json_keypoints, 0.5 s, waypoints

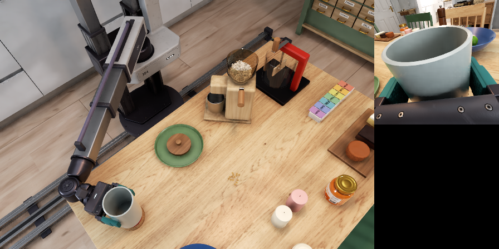R 700 -488 115, 87 50 -2, 50 -87 0, 90. Camera 1071 -463 954, -46 31 -83, 65 75 -8
{"arm": {"points": [595.7, -547.7, 117.6, 672.3, -440.3, 115.4, 727.0, -535.2, 115.5]}}

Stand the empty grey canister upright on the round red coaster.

{"arm": {"points": [595.1, -547.3, 80.1, 674.1, -444.2, 80.0, 723.9, -530.6, 80.1]}}
